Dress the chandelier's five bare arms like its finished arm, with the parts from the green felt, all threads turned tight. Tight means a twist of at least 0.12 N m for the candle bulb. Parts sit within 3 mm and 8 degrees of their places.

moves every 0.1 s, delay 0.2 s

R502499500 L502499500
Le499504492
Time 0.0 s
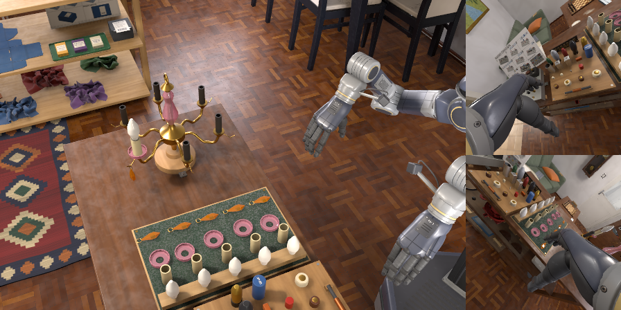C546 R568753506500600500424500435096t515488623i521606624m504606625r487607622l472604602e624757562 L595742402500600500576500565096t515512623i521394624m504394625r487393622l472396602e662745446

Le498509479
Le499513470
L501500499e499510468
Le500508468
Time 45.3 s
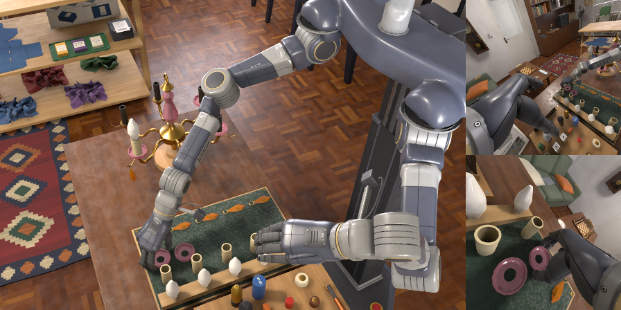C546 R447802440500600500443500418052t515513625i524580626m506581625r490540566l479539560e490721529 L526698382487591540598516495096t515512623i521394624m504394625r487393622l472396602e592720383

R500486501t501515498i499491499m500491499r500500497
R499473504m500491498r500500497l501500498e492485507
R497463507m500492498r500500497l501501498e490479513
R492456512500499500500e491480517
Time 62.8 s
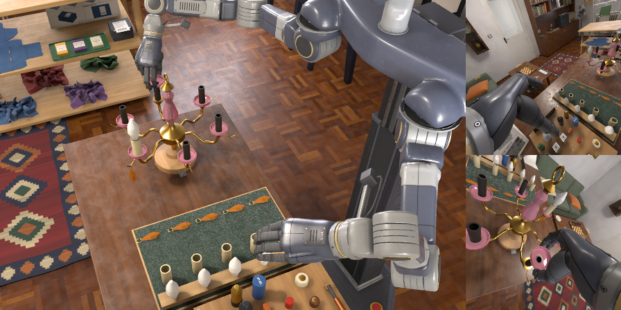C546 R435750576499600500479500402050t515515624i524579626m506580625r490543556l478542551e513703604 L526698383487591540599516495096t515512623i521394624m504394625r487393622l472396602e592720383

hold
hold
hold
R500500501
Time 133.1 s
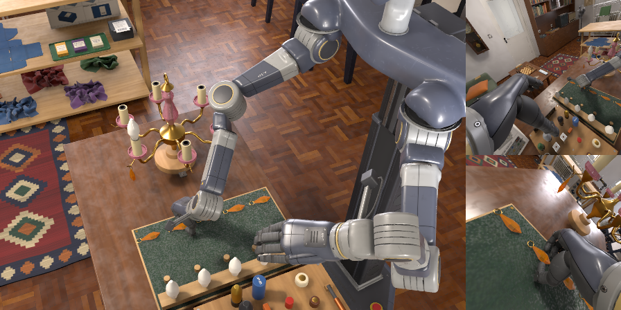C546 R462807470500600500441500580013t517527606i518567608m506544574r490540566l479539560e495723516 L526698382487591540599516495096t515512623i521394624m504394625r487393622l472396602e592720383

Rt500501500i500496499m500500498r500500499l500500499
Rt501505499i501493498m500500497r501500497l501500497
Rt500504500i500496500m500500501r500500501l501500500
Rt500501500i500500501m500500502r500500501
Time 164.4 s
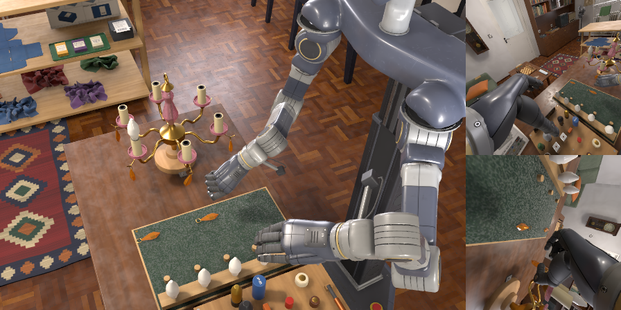C546 R483778489438562548459527413019t517523606i517570607m506544574r490541566l479539560e543764557 L527698382487591540599516495096t515512623i521394624m504394625r487393622l472396602e592720383

R498499493494517496500
R498501493494517496500
R499502494493517496500
R499503496493517496500
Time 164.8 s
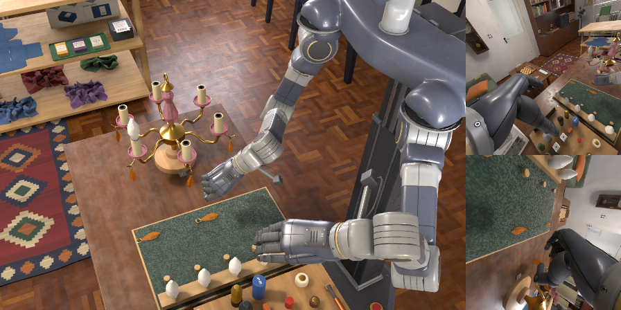C546 R483778487455569557441525423019t517523606i517570607m507544574r490541566l479539560e532762549 L526698382487591540599516495096t515512623i521394624m504394625r487393622l472396602e592720383

R499504497493517497500
R498504497493517498500
R498504498493516498500
R498504499493516498500
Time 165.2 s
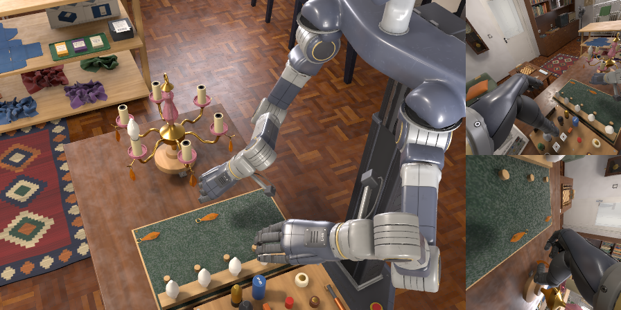C546 R483780484475577559423522439019t517523606i517570607m507544574r490541566l479539560e526760542 L526698382487591540599516495096t515512623i521394624m504394625r487393622l472396602e592720383

R499505499493517498500
R499505499493517499500
R499504500493517500500
R499504500493517501500
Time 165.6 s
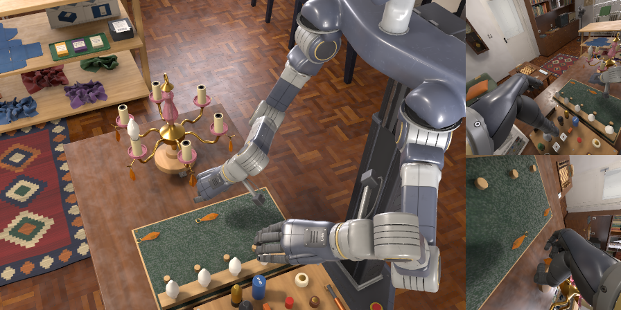C546 R483783483493583555411519459019t517523606i517570607m507544574r490541566l479539560e525758538 L526698382487591540599516495096t515512623i521394624m504394625r487393622l472396602e592720383

R499504500493517501500
R499505500493517501500
R500505500493517501500
R500505500493517502500
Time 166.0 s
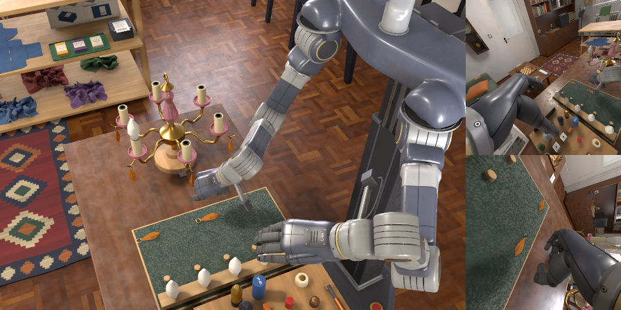C546 R483785482506589546403516483019t517523606i517570607m507544574r490541566l479539560e525758535 L526698382487591540599516495096t515512623i521394624m504394625r487393622l472396602e592720383

R500505500493517503500
R500505500493517503500
R500505501493517503500
R500505501494517504500
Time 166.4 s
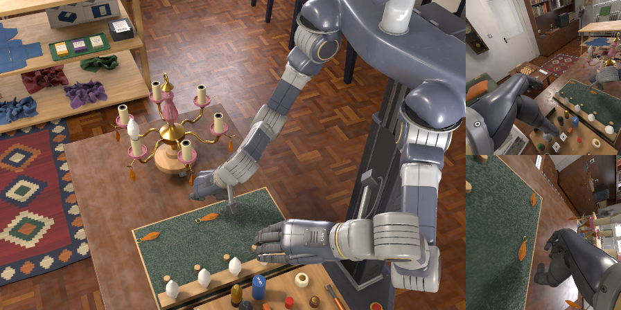C546 R483788480514593533401512507019t517523606i517570607m507544574r490541566l479539560e526758533 L526698382487591540599516495096t515512623i521394624m504394625r487393622l472396602e592720383

R501505500495516505500e499499498
R501506500495516505500
R500506501494517505500
R501506501495517505500
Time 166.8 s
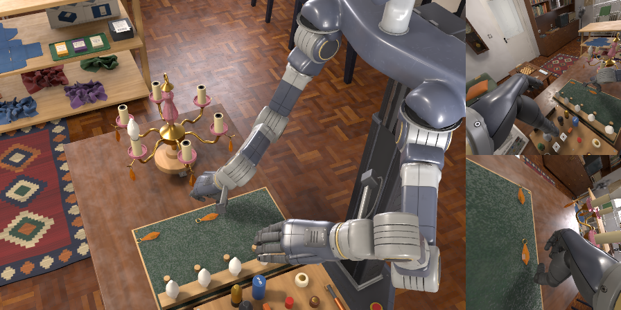C546 R483791480515597520406508532019t517523606i517570607m507544574r490541566l479539560e527759532 L526698382487591540599516495096t515512623i521394624m504394625r487393622l472396602e592720383

R501506500495517505500
R501506500495517506500
R501507501496517506500
R501507500497517506500
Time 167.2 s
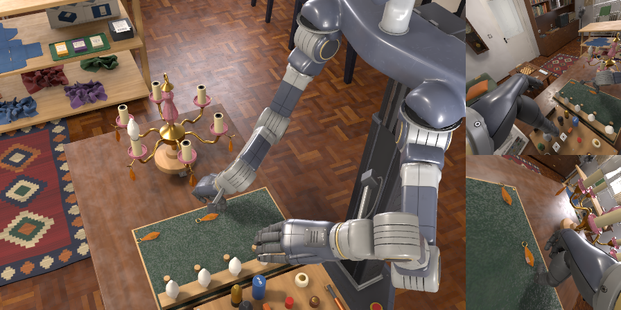C546 R483794479511599508417505555019t517523606i517570607m507544574r490541566l479539560e528759530 L526698382487591540599516495096t515512623i521394624m504394625r487393622l472396602e592720383

R501507500497516506500
R502507500498514506500
R501509501499509503500
R500510501
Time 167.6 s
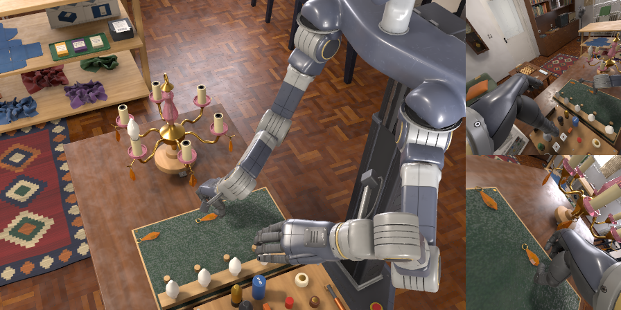C546 R483797478503600501434501575019t517523606i517570607m507544574r490541566l479539560e530759528 L526698382487591540599516495096t515512623i521394624m504394625r487393622l472396602e592720383

R501507501
R501503501
hold
hold
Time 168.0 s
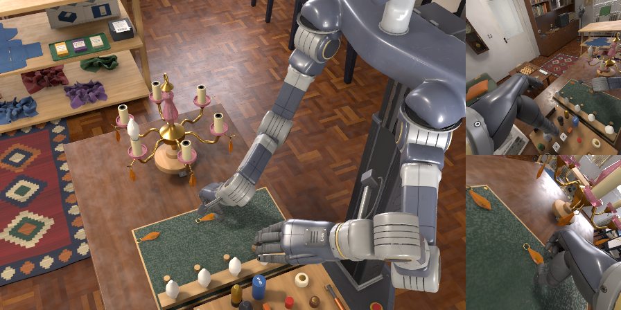C546 R483801478500600500440500580019t517523606i517570607m507544574r490541566l479539560e530759527 L526698382487591540599516495096t515512623i521394624m504394625r487393622l472396602e592720383

R501504500500501501500
R501510499
R501512499
R501511500
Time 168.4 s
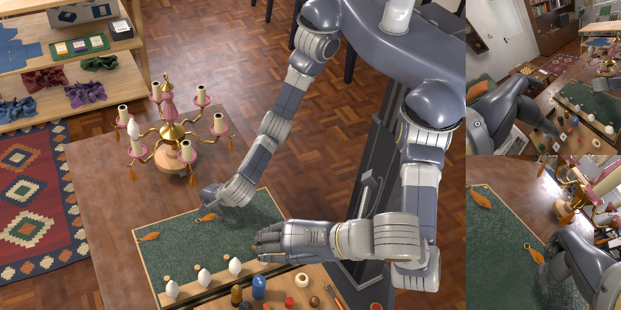C546 R483802478500600500440500580019t517523606i517570607m507544574r490541566l479539560e530759527 L526698382487591540599516495096t515512623i521394624m504394625r487393622l472396602e592720383

R501507501
R500502502499500500500
hold
Rt500504500i500496500
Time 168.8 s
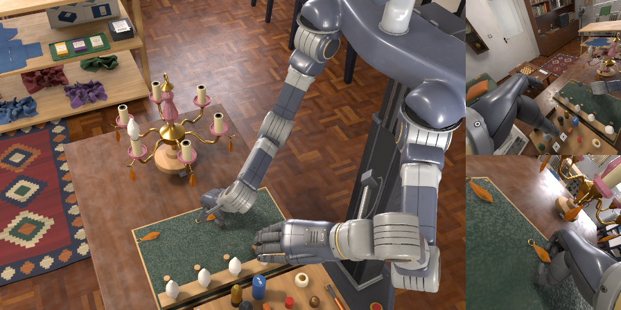C546 R483807477500600501441499580019t517523606i517570607m507544574r490541566l479539560e531759527 L526698382487591540599516495096t515512623i521394624m504394625r487393622l472396602e592720383

Rt501509501i501492501
R501500501t500502500i500498500m500500499r500500499l500500499
Rt501500500i500498500m499500500r500499500l500499500
Rt500497499i500498499
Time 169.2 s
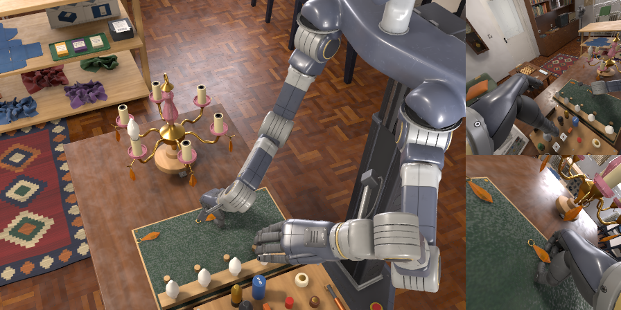C546 R483807477500600500441500580013t517527606i517567608m507544574r490541566l479539560e531759527 L526698382487591540599516495096t515512623i521394624m504394625r487393622l472396602e592720383

R500500501t500501499i501495499m500500499r500500499l500500499
Rt500504499i501493498m500500497r500500497l501500497
Rt500503501i500499501m500500501r500501500l500501500
Rt500501500i500499500m500500501
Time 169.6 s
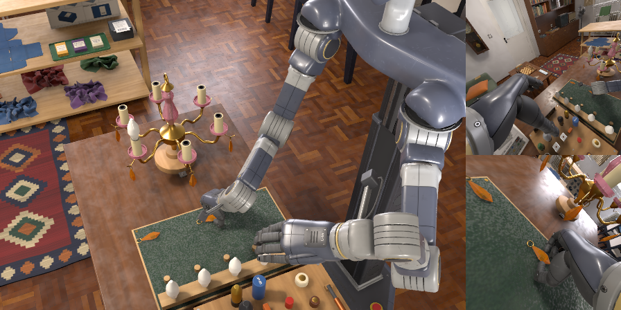C546 R483807477500600500441500580012t517526606i518564607m506543574r490540566l478539559e531759527 L526698382487591540599516495096t515512623i521394624m504394625r487393622l472396602e592720383

Rt500503499i500498499m500500499r500501499l500501500
Rm500500497r500500497l501500497
Rt501504499i501495499m500500497
Ri501495498m500500497r500500497l500500498
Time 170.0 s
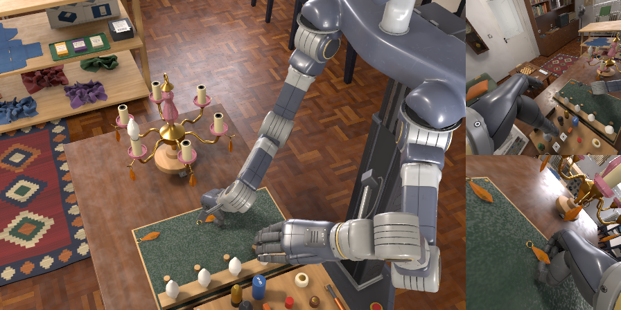C546 R483807477500600500441500580010t517528606i518563608m506543573r490541565l478540559e531759527 L526698382487591540598516495096t515512623i521394624m504394625r487393622l472396602e592720383

Rt500502499m500500497l500501498
Rr499501498
hold
hold
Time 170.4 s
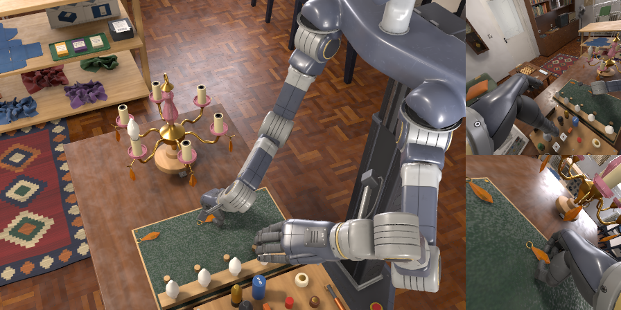C546 R483807477500600500441500580009t518529606i518563608m506543569r491541561l479540555e531759527 L526698382487591540598516495096t515512623i521394624m504394625r487393622l472396602e592720383

R501494502
R501486503
R503480506499501501500
R506476511499503501500t500503499i501495499m500501498r500501498l500500499
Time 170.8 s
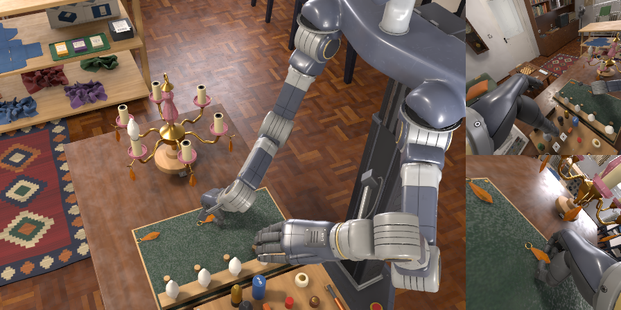C546 R483806477500600500441500581008t518530606i518562607m506543568r490541560l479540554e531759527 L526698382487591540599516495096t515512623i521394624m504394625r487393622l472396602e592720383

R507475512499503501500t500505498i501494498l500501498e512505500
R506479512498503501500e527507492
R507483512498504501500t500506497i501493497m500501497r500501498l500501498e532506488
R506485513499505501500e529503489
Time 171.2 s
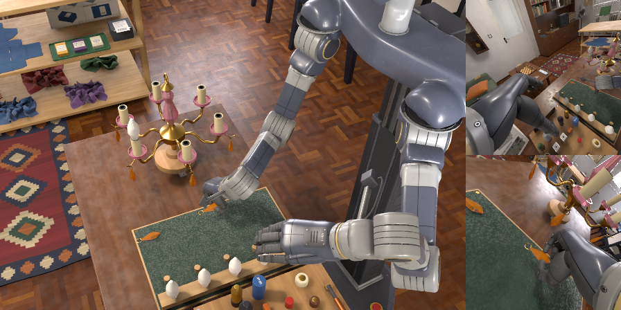C546 R485796481498600498443501582008t518530606i518562608m506544566r490542559l478541553e534761528 L526698382487591540599516495096t515512623i521394624m504394625r487393622l472396602e592720383

R506486513499505501500e525501489
R506486513499505502500e523500490
R507483516498506502500e524499489
R509479519498507502500e527497487
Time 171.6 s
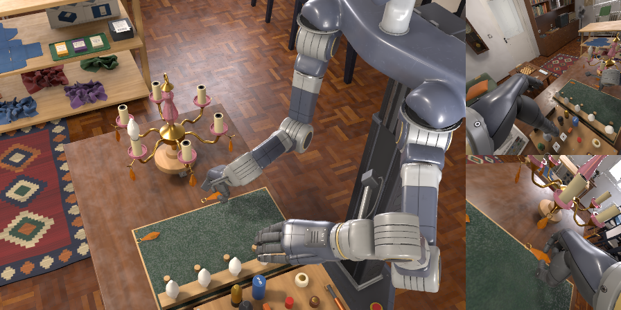C546 R487788485497600495449502586008t518530607i518562608m506545563r490543557l478542552e547762524 L526698382487591540599516495096t515512623i521394624m504394625r487393622l472396602e592720383

R510477522498508503500e528495486
R512475525497510503500e529494485
R515470530496512504500e530491482
R518466535496514505500e530488482
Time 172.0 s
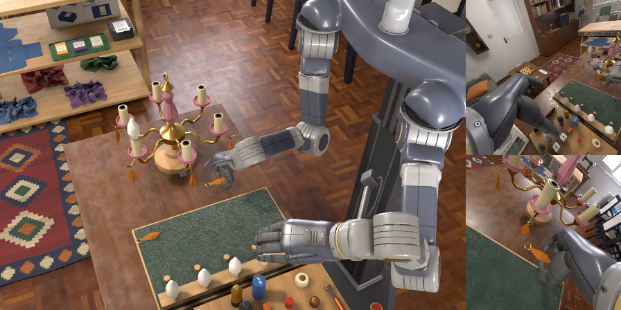C546 R491779493492599493457503590008t518531607i518562608m506545563r490543557l478542551e559762519 L526698382487591540599516494096t515512623i521394624m504394625r487393622l472396602e592720383

R519465538497515505500e526487483
R518467540497516506500e521487483
R516471542497516506500e520485481
R513474544497516506500e518481477
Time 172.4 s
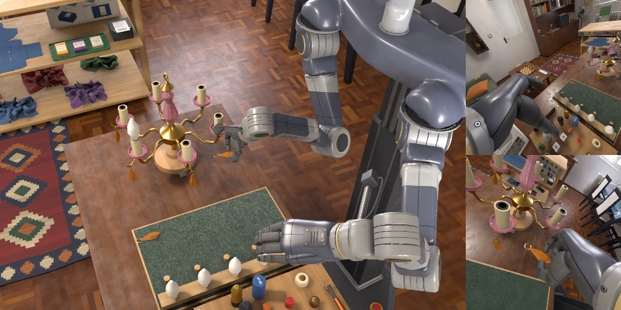C546 R497765508483598489476507597008t518531606i518562608m506545563r490543557l478542551e572757513 L526698382487591540599516495096t515512623i521394624m504394625r487393622l472396602e592720383

R511479547497516507500e515479476
R508485550498516508500e511478475
R504493552499516508500e503477475
R500501552499516507500e491489483
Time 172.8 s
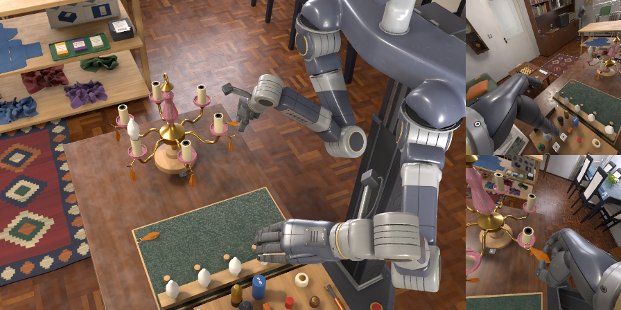C546 R503753527471595489499511599008t518531606i518562608m506545563r490543557l478542551e580749504 L526698382487591540599516495096t515512623i521394624m504394625r487393622l472396602e592720383

R495509551499516507500e481504494
R491515550500516508500
R489520548500515508500
R487524545500514507500
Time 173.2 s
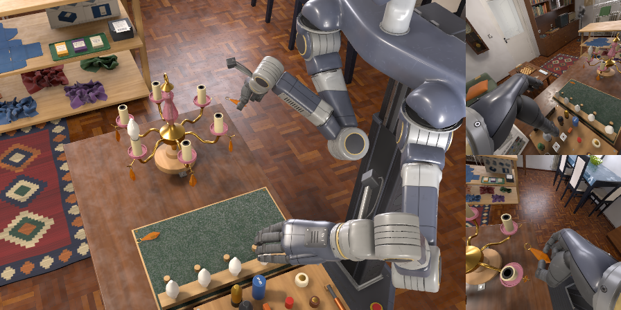C546 R503753550460591495521514597008t518531606i518562608m506545563r490543557l478542551e577745497 L527698382487591540598516495096t515512623i521394624m504394625r487393622l472396602e592720383

R484528542500513507500
R482531535501512507500
R480532522501511506500
R481529509500509505500e493504505
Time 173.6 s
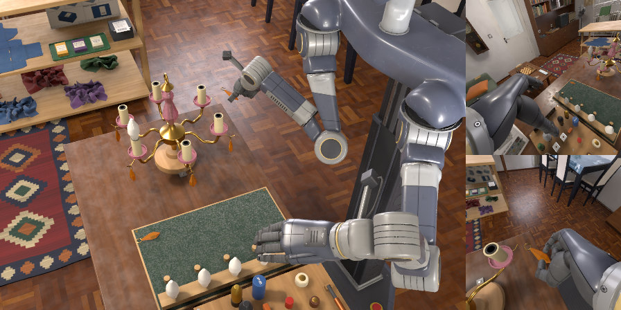C546 R497764570451587505539517590008t518531607i518562608m506545563r490543557l478542551e567750499 L526698382487591540598516495096t515512623i521394624m504394625r487393622l472396602e592720383

R485521499
R491512496
hold
R499501500
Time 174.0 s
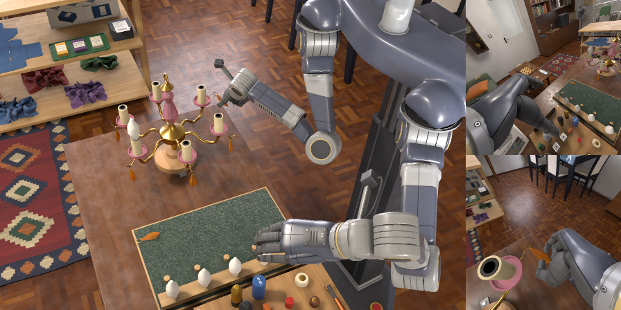C546 R489775575446583512549519585008t518531607i518562608m506545563r490543557l478542551e564752501 L526698382487591540599516495096t515512623i521394624m504394625r487393622l472396602e592720383

hold
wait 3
R501501502
hold
hold
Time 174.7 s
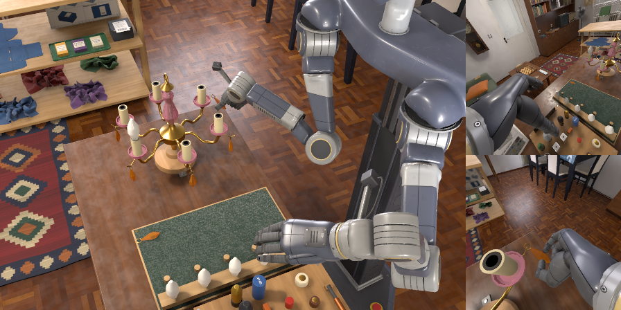C546 R488777574446583512549519585008t518531607i518562608m506545563r490543557l478542551e564752501 L526698382487591540599516495096t515512623i521394624m504394625r487393622l472396602e592720383

R499503502
R498505503
R498506503
R498506501
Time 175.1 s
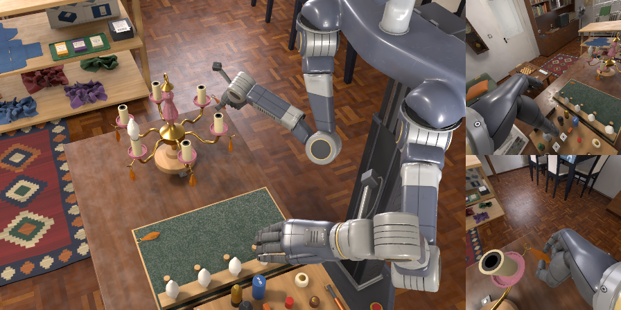C546 R487777575446583512549519585008t518531607i518562608m506545563r490543557l478542551e564752501 L526698382487591540599516495096t515512623i521394624m504394625r487393622l472396602e592720383

R498504499
R498503498
R497504497
R497504497
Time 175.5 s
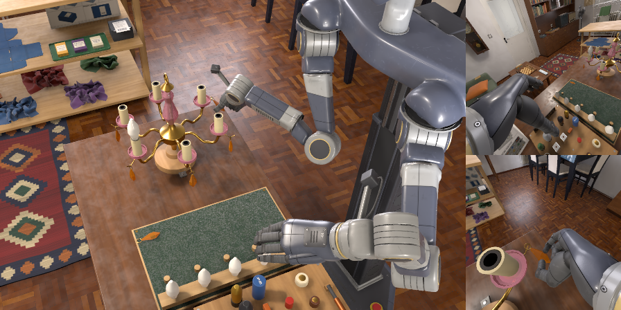C546 R486780575446583512549519585008t518531607i518562608m506545563r490543557l478542551e563752502 L526698382487591540599516495096t515512623i521394624m504394625r487393622l472396602e592720383

R499502499
hold
hold
R501500501t500502499i500496499r500500499
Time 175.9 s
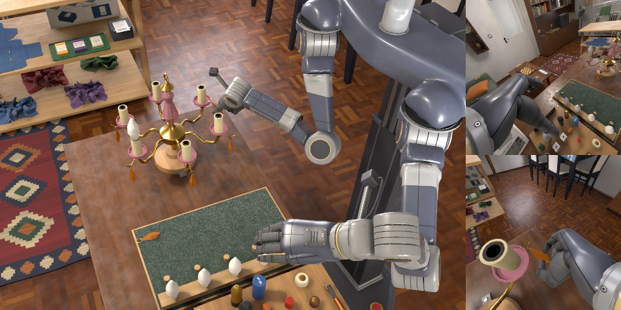C546 R485781573446583512549519585008t518531607i518562608m506545563r490543557l478542551e563752501 L526698382487591540599516495096t515512623i521394624m504394625r487393622l472396602e592720383

Rt500499500i500499500r500500499
R501500501t500498500i500502500r500500501
Rt500497500i500503500r500500501
Rt500496500i500505500
Rt499493500i499508499m500499503r500499502l500499501
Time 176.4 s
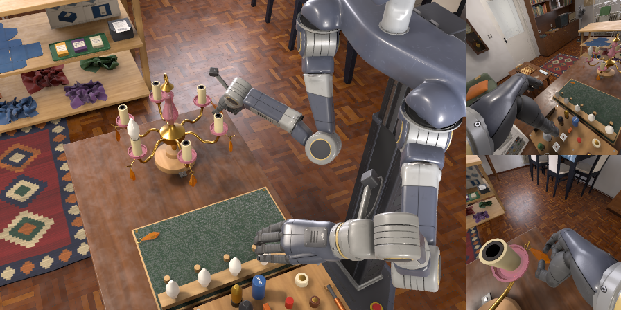C546 R485781573446583512549519585009t518530607i518562608m506545563r490543557l478542551e563752501 L526698382487591540599516495096t515512623i521394624m504394625r487393622l472396602e592720383

Rm500499506l501498505
Rm500498507r500497504l500499504
Rm500500506r500497504
Rm500500505l501499503
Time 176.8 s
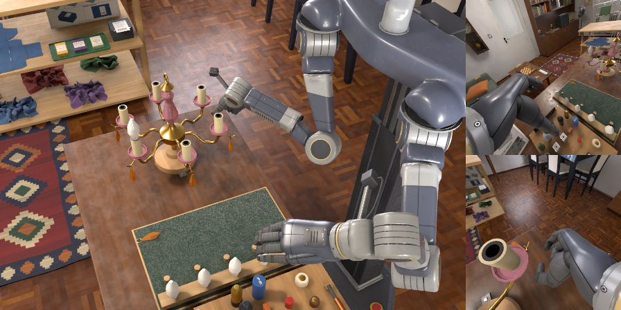C546 R485781573446583512549519585020t517523607i517571608m506544566r490542559l478541553e564752501 L526698382487591540599516495096t515512623i521394624m504394625r487393622l472396602e592720383

Rr500500502
R501499501r500500502l501499503
R503498500m500500501
R507496498r500501501
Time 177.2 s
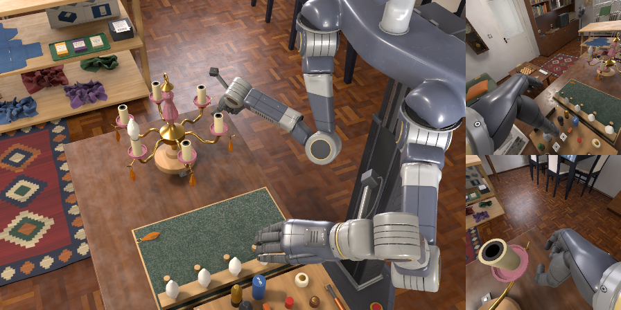C546 R485781573446583512549519585021t517522607i517572607m506544573r490539563l479539558e564752501 L526698382487591540599516495096t515512623i521394624m504394625r487393622l472396602e592720383

R511493496r500501501
R514490494r500501501
R515487498
R512485506500499499500
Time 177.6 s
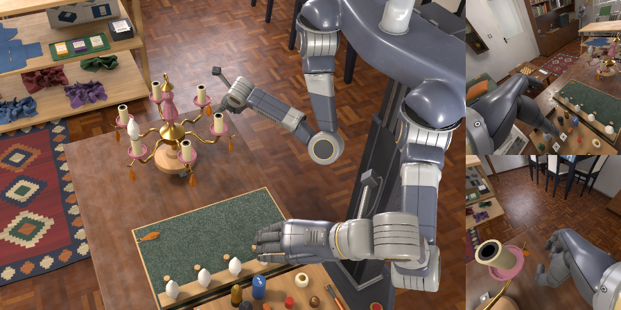C546 R488779572446583512549519585021t517522607i517572607m506544574r490540565l479539559e566750499 L526698382487591540599516495096t515512623i521394624m504394625r487393622l472396602e592720383

R512480507500497498500r500500501e500503503
R514472499499493497500e503502503
R514467486499489495500e506499500
R513468474499487494500e509496497
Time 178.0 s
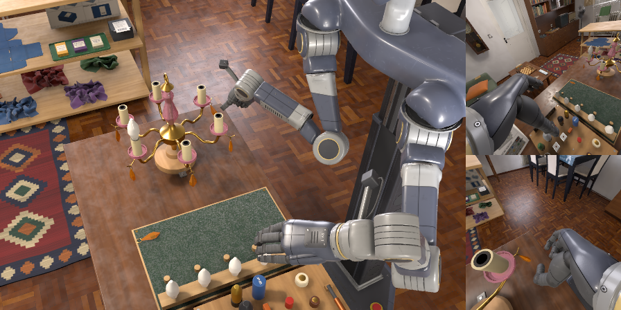C546 R494772572447584511547519586021t517522607i517572607m506544574r490540566l479539559e568749498 L526698382487591540599516495096t515512623i521394624m504394625r487393622l472396602e592720383

R511472467500487494500e512494496
R509477463500487493500e515492496
R508482463500488494500e516491496
R506487465500489495500e517491496
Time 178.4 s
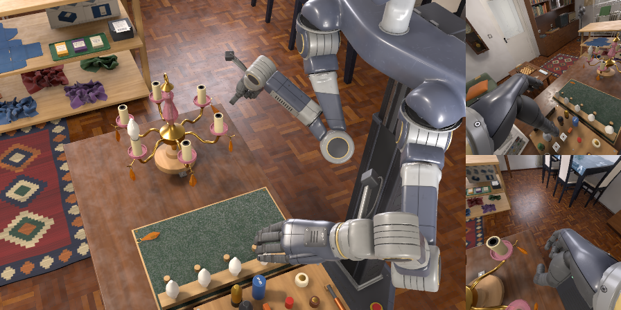C546 R500758561453588501532516593021t517522607i517572607m506544574r490540566l479539559e573747497 L526698382487591540599516495096t515512623i521394624m504394625r487393622l472396602e592720383

R504492472500491496500
R502495481500494497500
R501498490500496498500
hold
